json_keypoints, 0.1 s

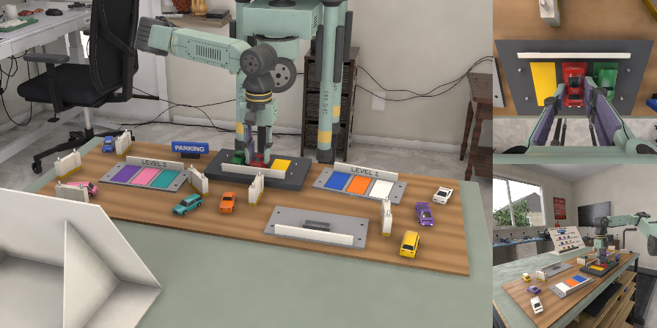R 531 32 55, 0 0 -100, 0 -100 0, 30. Base. Camera 1725 356 646, -86 -26 -45, -28 96 -1
{"arm": {"points": [530.7, 32.3, 175.3, 530.7, 57.1, 55.3, 530.6, 7.3, 55.3]}, "base": [0.0, 0.0, 0.000]}

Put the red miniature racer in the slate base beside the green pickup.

{"arm": {"points": [530.6, 32.3, 170.3, 530.7, 52.3, 50.3, 530.6, 12.1, 50.3]}, "base": [-0.1, -0.1, 0.000]}
